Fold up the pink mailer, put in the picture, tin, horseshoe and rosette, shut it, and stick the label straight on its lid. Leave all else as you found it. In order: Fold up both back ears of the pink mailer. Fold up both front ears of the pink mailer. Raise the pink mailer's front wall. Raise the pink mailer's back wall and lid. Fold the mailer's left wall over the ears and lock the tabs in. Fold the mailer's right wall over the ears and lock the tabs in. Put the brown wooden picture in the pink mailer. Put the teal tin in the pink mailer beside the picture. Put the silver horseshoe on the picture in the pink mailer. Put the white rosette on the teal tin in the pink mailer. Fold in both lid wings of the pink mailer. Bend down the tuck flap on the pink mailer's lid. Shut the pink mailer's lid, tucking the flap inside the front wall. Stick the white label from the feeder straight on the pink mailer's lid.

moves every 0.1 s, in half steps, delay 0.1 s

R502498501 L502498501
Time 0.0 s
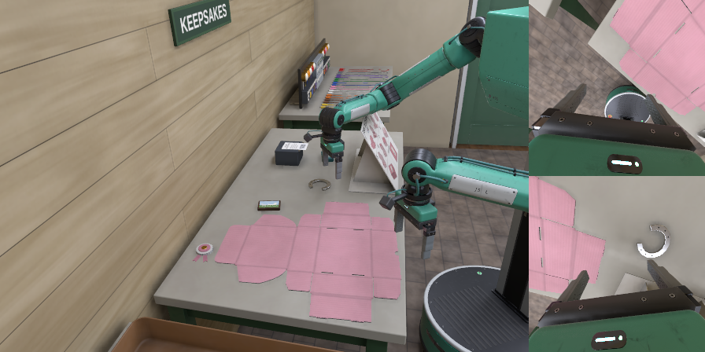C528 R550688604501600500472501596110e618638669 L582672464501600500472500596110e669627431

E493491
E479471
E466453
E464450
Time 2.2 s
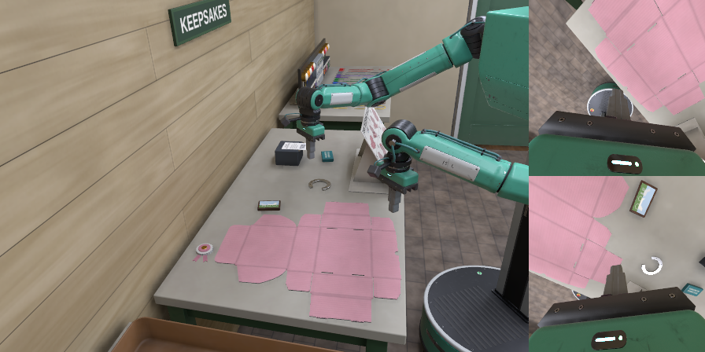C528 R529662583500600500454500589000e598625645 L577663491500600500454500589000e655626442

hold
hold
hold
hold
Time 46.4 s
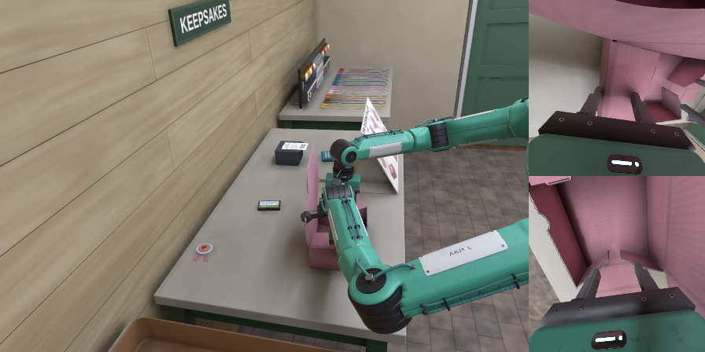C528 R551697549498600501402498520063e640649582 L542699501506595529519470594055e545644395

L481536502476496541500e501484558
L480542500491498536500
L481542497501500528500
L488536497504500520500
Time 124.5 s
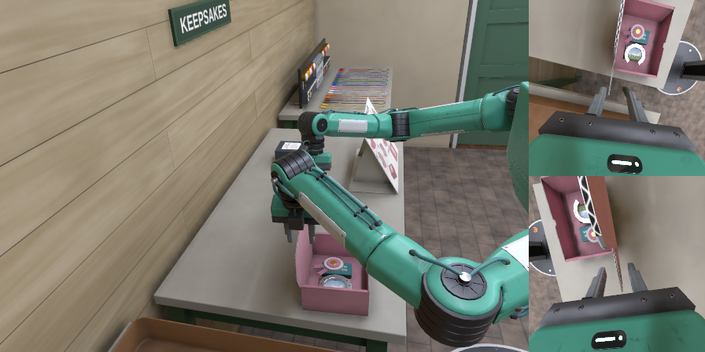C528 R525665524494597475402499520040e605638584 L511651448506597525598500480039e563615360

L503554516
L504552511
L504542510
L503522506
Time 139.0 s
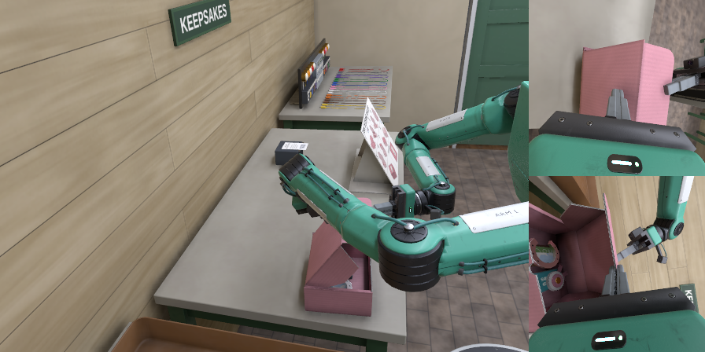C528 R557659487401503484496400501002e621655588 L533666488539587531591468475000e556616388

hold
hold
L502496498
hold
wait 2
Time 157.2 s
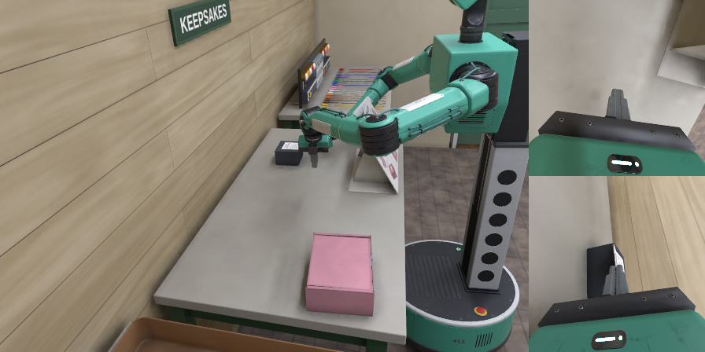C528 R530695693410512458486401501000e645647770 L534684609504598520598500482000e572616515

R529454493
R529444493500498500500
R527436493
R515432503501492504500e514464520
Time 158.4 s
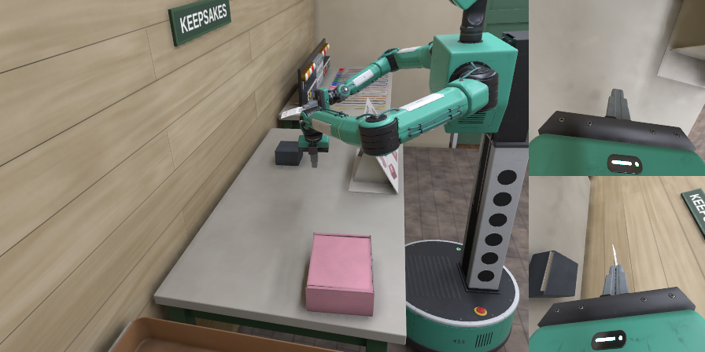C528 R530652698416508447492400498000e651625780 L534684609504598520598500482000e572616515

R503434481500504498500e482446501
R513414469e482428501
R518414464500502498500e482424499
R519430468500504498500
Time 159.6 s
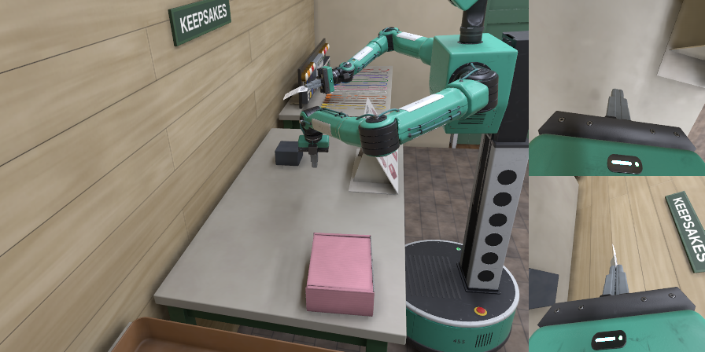C528 R534627689414510451489401499000e646602780 L534684609504598520598500482000e572616515

B497520500
B496526500
B495532500
B494538500
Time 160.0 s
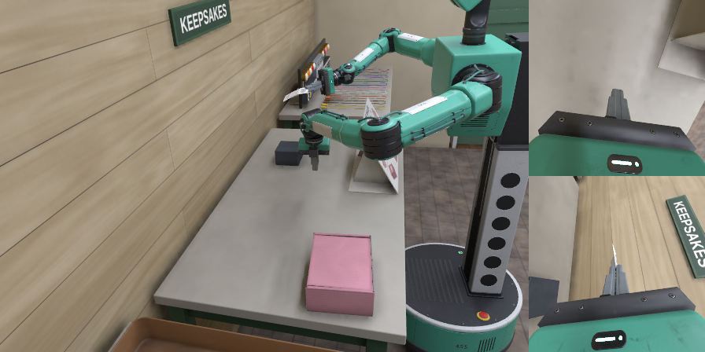C528 R533627681414510451489401499000e646601772 L534684601504598520598500482000e572616506

B493543500
B493549499
B492553499
B491557500
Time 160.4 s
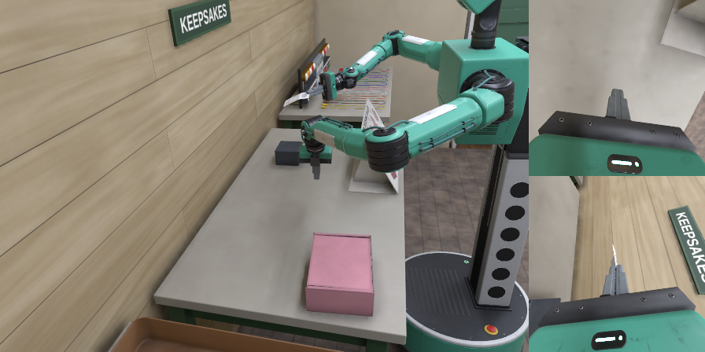C528 R533627665414510451489401499000e646602753 L534684585504598520598500481000e571616487

B490562500
B490564500
B490567500
B490568500
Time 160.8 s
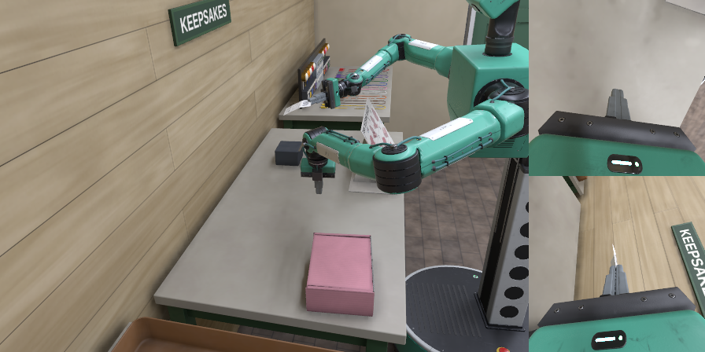C528 R533627635414510451489401499000e645602726 L533684555504598520598500481000e571616460

B489570500
B489570500
B489571499
B489569499
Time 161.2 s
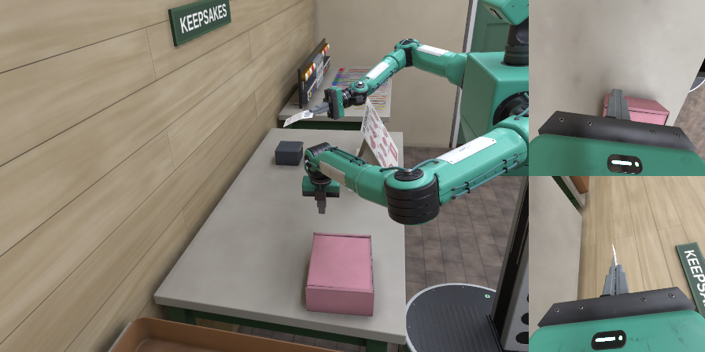C528 R532627608414510451489401499000e645602695 L532684528504598520598500481000e570616429

B489568500
R502498500 B490567500
B491563500
B491561500
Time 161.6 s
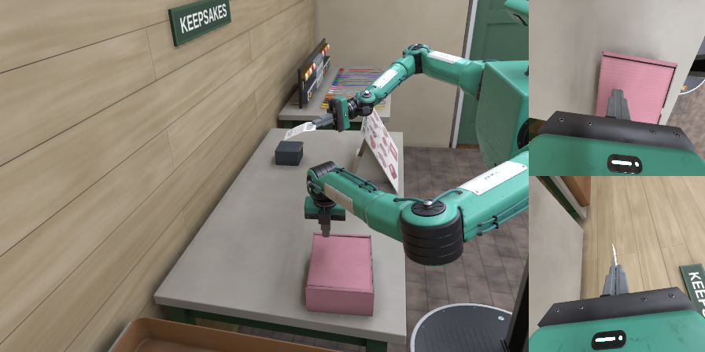C528 R531627573413510451489401499000e644602664 L532684493504598520598500481000e569616398

B491556500
B492552500
B492548500
B493543499
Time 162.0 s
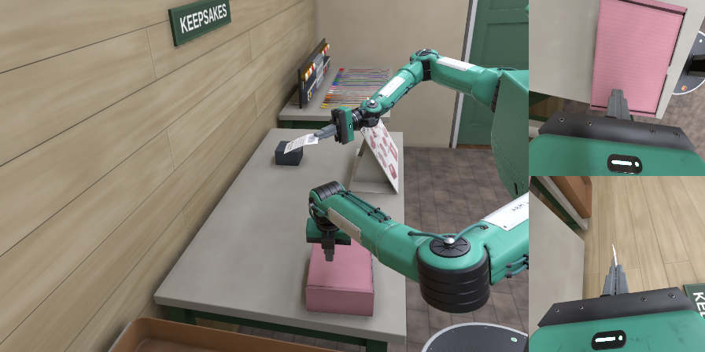C528 R530627547413510451489401499000e643602638 L531684467504598520598500481000e568616373

B494537499
B495531500
B496525500
B498519500
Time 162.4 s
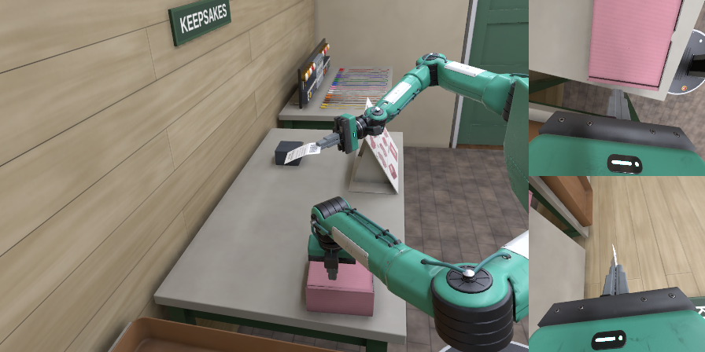C528 R530627531413510451489401499000e643602621 L531684452504598520598500481000e568616356

B499512500
B499505500
hold
hold
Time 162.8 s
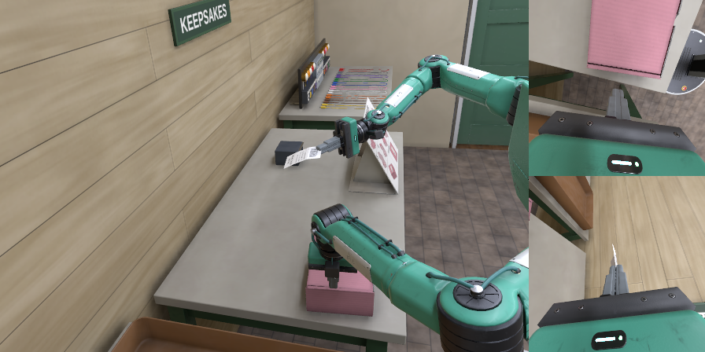C528 R529627524413510451489401499000e643602615 L530685444504598520598500481000e567616350

hold
hold
hold
hold
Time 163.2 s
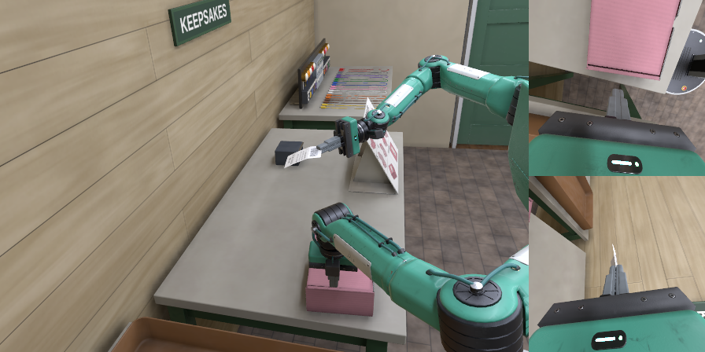C528 R530627525413510451489401499000e643602616 L530684445504598520598500481000e568616350

hold
R516518485 L502496510
R526542467 L504492520
R536560453 L503490526
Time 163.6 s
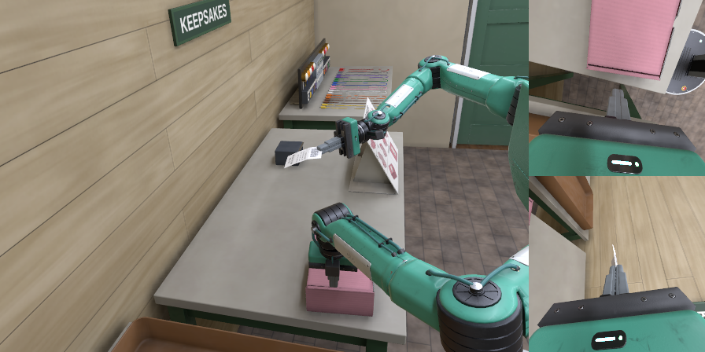C528 R531629523413510451489401499000e643603615 L530684446504598520598500481000e567616351

R545572445 L501490530
R550582438500498500500e468554483 L503490536
R551584436e466554482 L503488540
R551584436e463558476 L503486540500498500500
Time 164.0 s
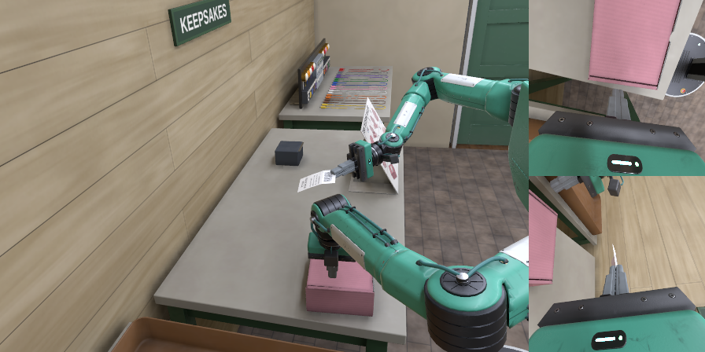C528 R540644512413510451489401499000e638613613 L531682453504598520598500481000e564616356

R553584435e462564470 L504488542
R551586436e463570466 L503488540
R548584438e467572463 L502488534
R528580444e466568459 L503490528
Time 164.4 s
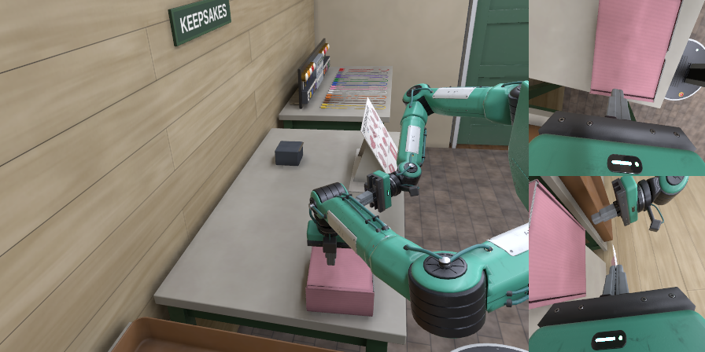C528 R551664498414510451489401499000e630627607 L531680462504598520598500482000e561615364

R505574452502498500500e468558459 L502492524
R490558465e473542466 L502492520
R480538479e479526473 L501494516
R486518490500500500500e487510486 L501496508
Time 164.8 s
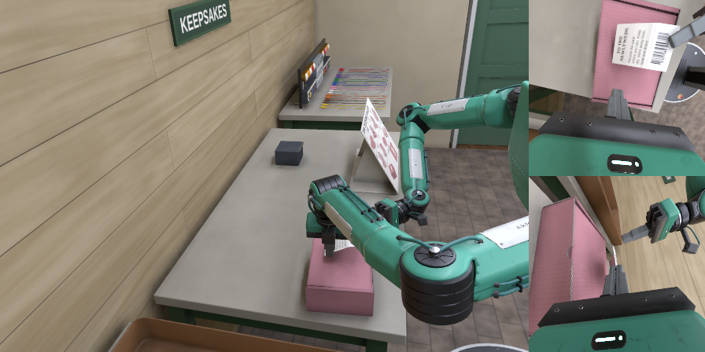C528 R553680488414510450489401499000e624640599 L531678468504598520598500482000e559615369

hold
hold
hold
R503510504
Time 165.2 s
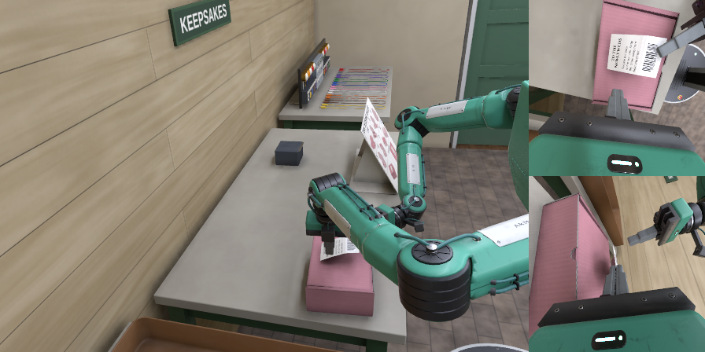C528 R551683487414510450489401499000e622641597 L531678469504598520598500482000e559614370

R506522509 L502500502
R511528506 L503504518
R513528502 L505510538
R512526500 L505516552
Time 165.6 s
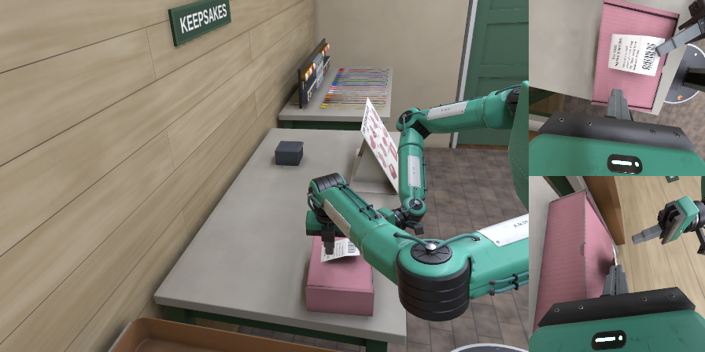C528 R552687488414510450489401499000e624644597 L531679470504598520598500482000e559615371

R512524500 L505520558
R508514499e497506496 L505520560e491510561
Re493498497 L507524558e493510560
L506534544
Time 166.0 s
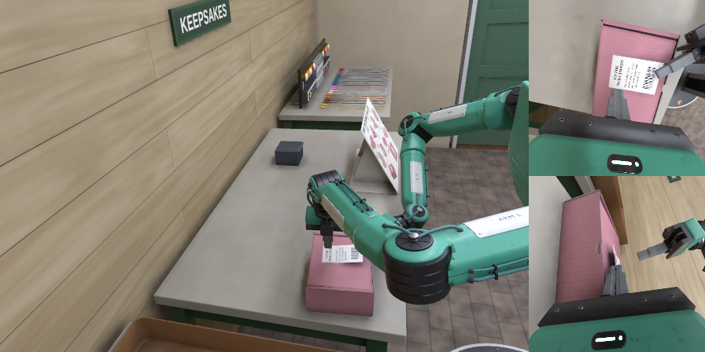C528 R554692488414510450489401499000e625647596 L532683483504598520598500482000e556617383

R502498500 L507546527
L504542511
L504536501
L502528498
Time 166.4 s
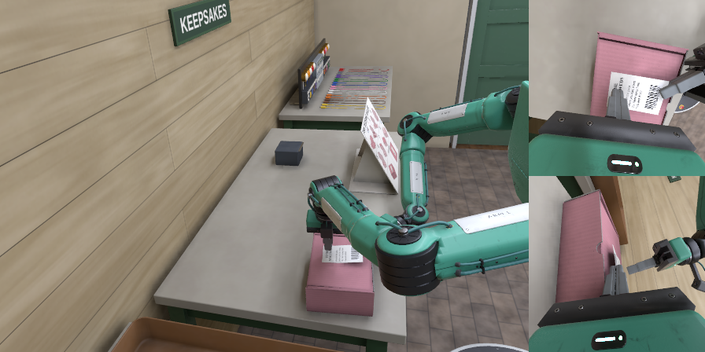C528 R554692488414510450489401499000e625647596 L533692490504598520598500482000e556622391

L504524497
L502512498
L502510498
hold
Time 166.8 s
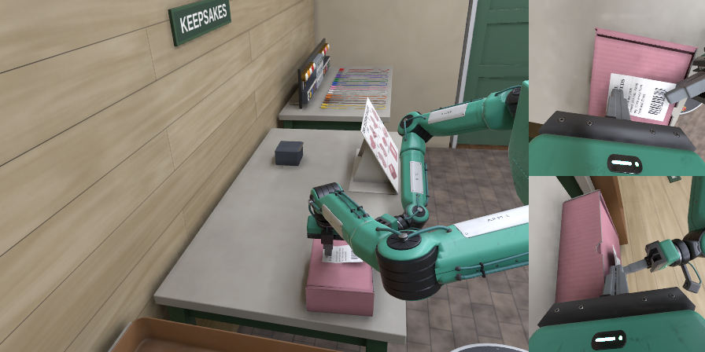C528 R554692488414510450489401499000e625646596 L533696490503598520598500482000e557625391

hold
R502496498500500500514
R504492499
R516496507
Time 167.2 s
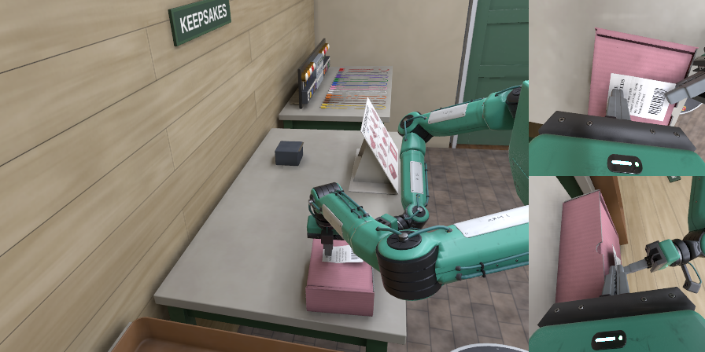C528 R554691488414510450489401499010e625646596 L533696490503598520598500482000e557625391

R529498515 L504506497
R538498521 L508496497
R544494527 L517486495
R550490531e538482532 L537484491e499490484
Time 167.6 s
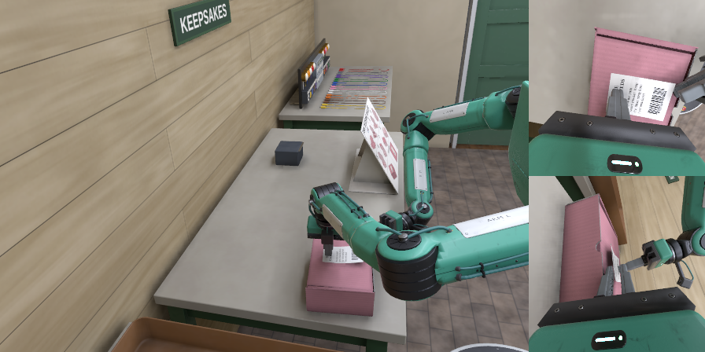C528 R558690491414510450489401499013e629646599 L533696490504598520598500482000e557625391

R557482536e545476536 L553494488e501494482
R569476546e563470543 L541512490e504506491
R577474553e578464547 L519522494e504514499
R574476551e579462542 L508516499
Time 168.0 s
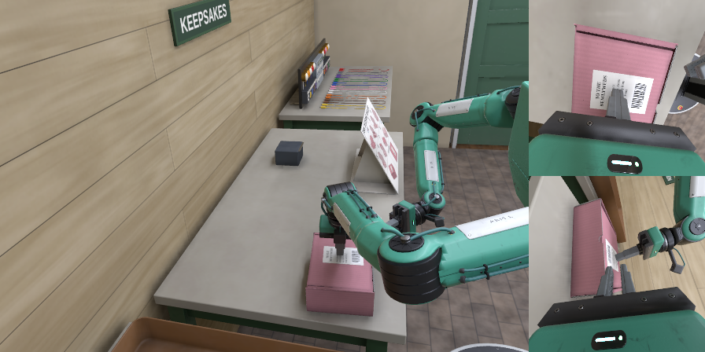C528 R571687500414510451489401499014e640641608 L541696488503598520598500482000e557624387

R567478545e573464533 L506508499
R551482533 L510498498
R537486524 L520486496
R520492511 L537484491
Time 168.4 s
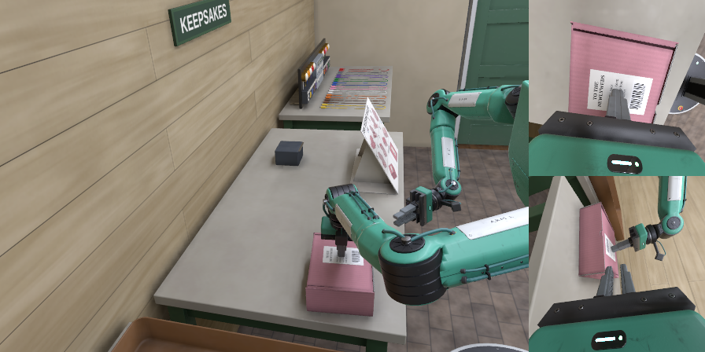C528 R585682510414510450489401499014e657633615 L542696488503598520598500482000e557624387

R506496501 L550494487
R502498498 L539514491
L517524495
L508516499
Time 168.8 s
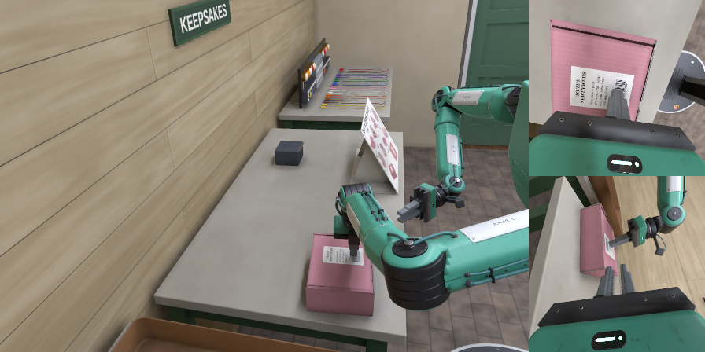C528 R588681512414510450489401499014e660631617 L551696487503598520598500482000e557624384

L506508497
L506494497
L506480497
L502476500
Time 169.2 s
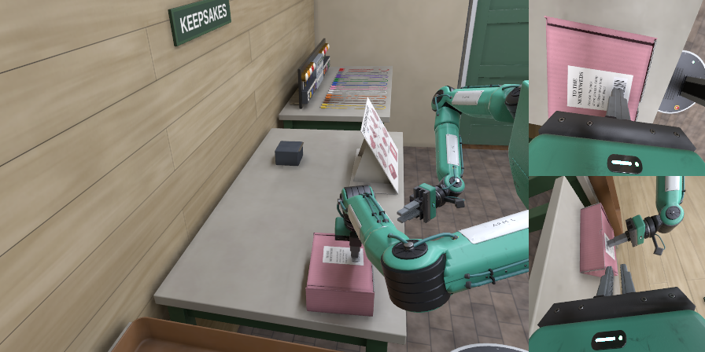C528 R588682512414510450489401499014e660631617 L551697487503598520598500482000e557625384

hold
hold
hold
hold
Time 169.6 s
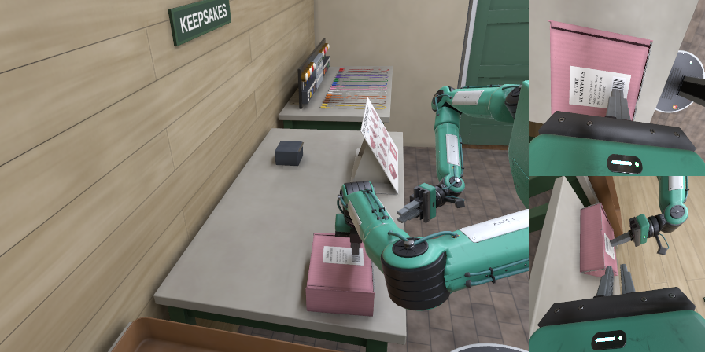C528 R588682512414510450489401499014e660631617 L551694487504598520598500482000e557624384

hold
R501498496
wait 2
R502500498
hold
R502498498500500500536 L501494496500500500540
L501474494500500500540e497482496
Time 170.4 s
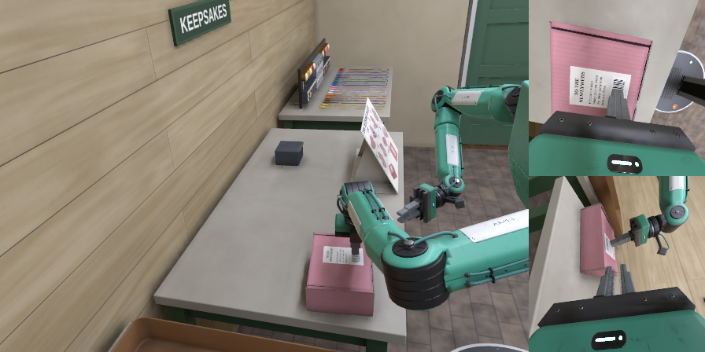C528 R588682511414510450489401499014e660631616 L551694487504598520598500482000e557624384

L500456488500500500540e497474486
L499454464500500500525e502474465
L498462435e509480439
L496468409e519480413
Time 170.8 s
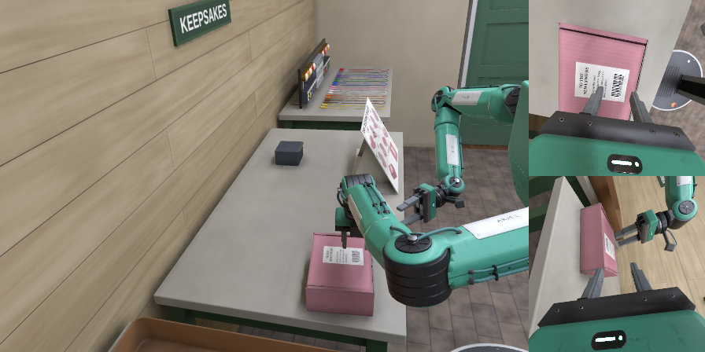C528 R588682512414510450489401499050e660631616 L551686483504598520598500482049e557619380

L495470395e527478402
L494468391e534478398
L494468391e541480401
L494470401500500500500e543480411
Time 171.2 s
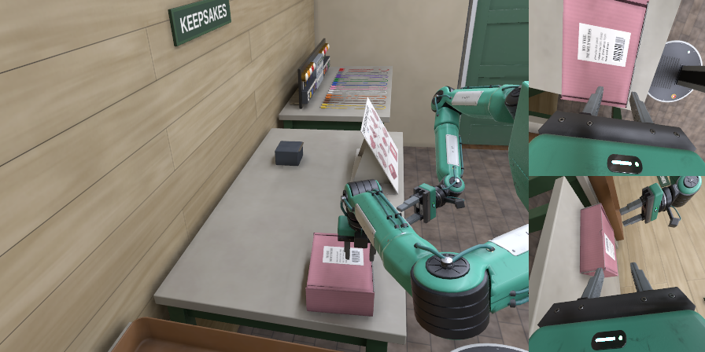C528 R588682511414510450489401499050e660631616 L550680461504598520598500482049e563614359

L494474412
L495480430
L499484449
L501492473
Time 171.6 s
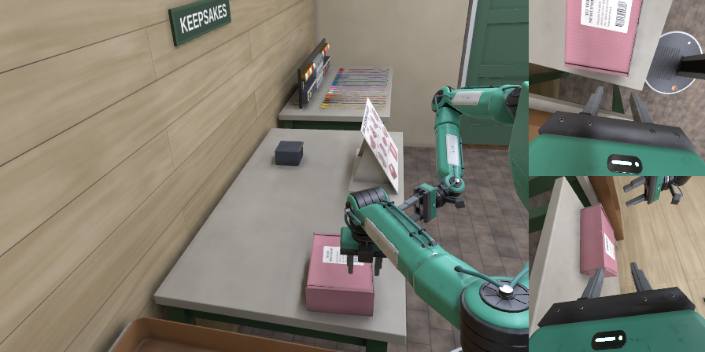C528 R588682511414510450489401499050e660632617 L548674442503598521598500482049e572611342

hold
hold
hold
hold
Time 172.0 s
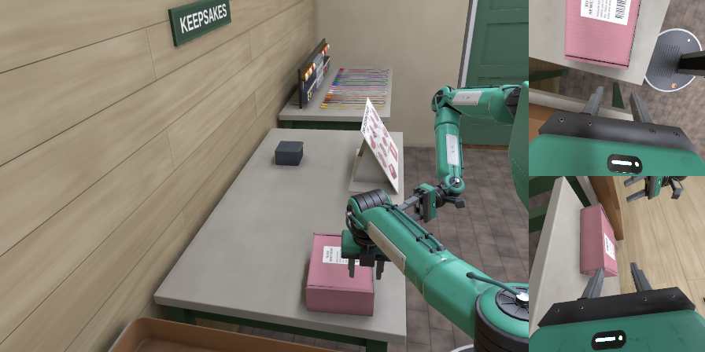C528 R588682511414510450489401499050e660632617 L548673439504598520598500482049e574610339

hold
hold
hold
hold
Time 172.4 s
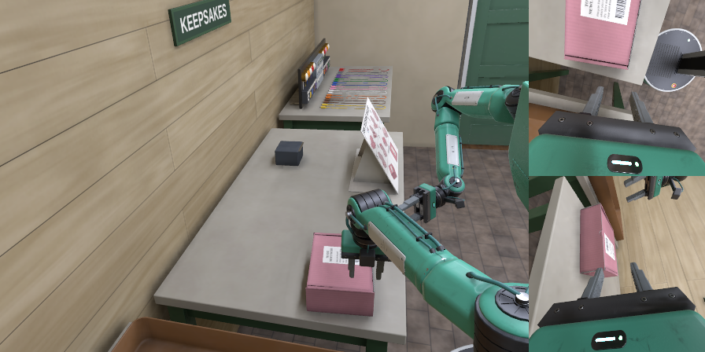C528 R588682511414510450489401499050e660632617 L548673439504598520598500482049e574610339

hold
hold
hold
hold
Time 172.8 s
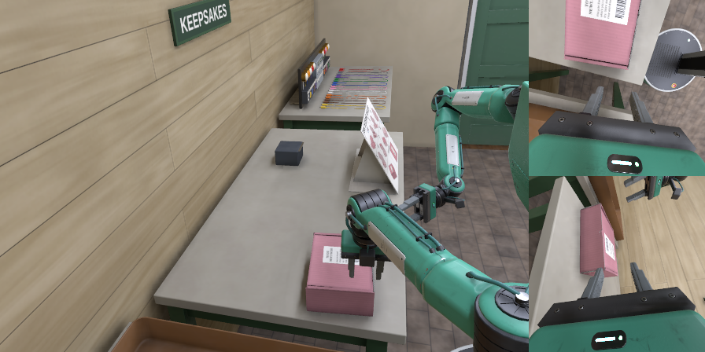C528 R588682511414510450489401499050e660632617 L548673439504598520598500482049e574610339

done
